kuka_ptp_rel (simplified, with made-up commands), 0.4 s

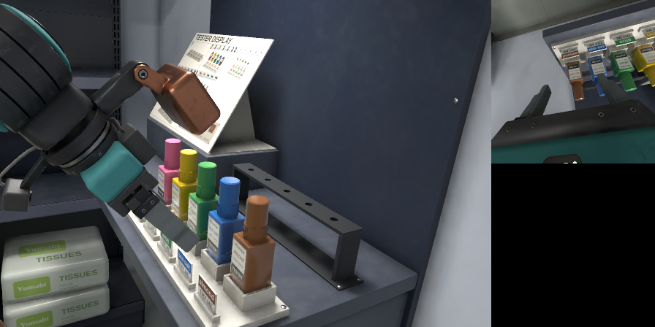R joints 38 -2 109 44 59 -79, 641 -288 957, 62 26 -74, -39 92 0, 90. Camera 650 -708 1165, 17 94 -31, 99 -15 9

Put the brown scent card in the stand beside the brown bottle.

PTP_REL {A1 2.06, A2 -1.09, A3 0.47, A4 0.00, A5 1.83, A6 -1.15}
